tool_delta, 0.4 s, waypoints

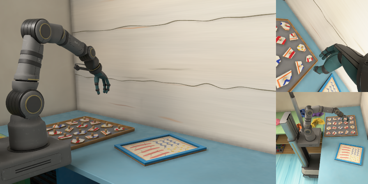R -185 241 1543, 0 100 -1, 55 1 84, 35, tips 13 16 105, 18 63 106, 3 63 105. Base. Camera 1228, -1 16 99, 100 3 0

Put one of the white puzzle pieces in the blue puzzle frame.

R611550564499500476491t500506500i500495500m500496500 B500500500
